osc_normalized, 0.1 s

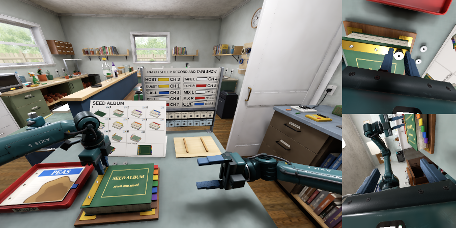R 370 -109 149, -3 100 -6, -1 -6 -100, 96. L 469 251 81, 0 -1 -100, 100 -4 0, 26. Base. Camera 121 -4 478, 90 -4 -43, -4 -100 0

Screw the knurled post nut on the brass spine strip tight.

[0.000, 0.000, 0.000, 0.000, 0.000, 0.000, -0.75, 0.000, 0.000, 0.000, -0.002, 0.004, 0.364, 0.53, 0.000, 0.000, 0.000]
